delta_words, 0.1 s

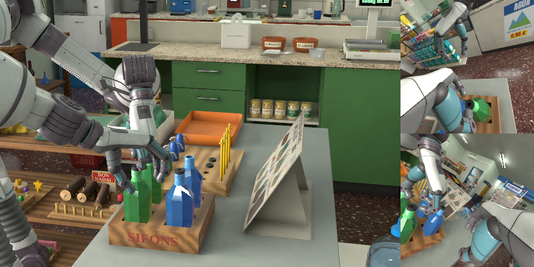R -128 488 1119, 29 95 12, 87 -32 37, 49, tips 22 23 153, 30 93 154, 6 93 154. L -164 523 1314, -9 98 16, -35 -18 92, 21, tips 24 -29 134, 25 -87 136, 9 -54 92. Camera 743, 0 32 95, 100 -1 0

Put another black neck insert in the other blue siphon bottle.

R right 0 open 1t500500500i500500500m500500500 L right 13 up 18 away 27 tipaway 0 close 1t500500500i500500500m500500501
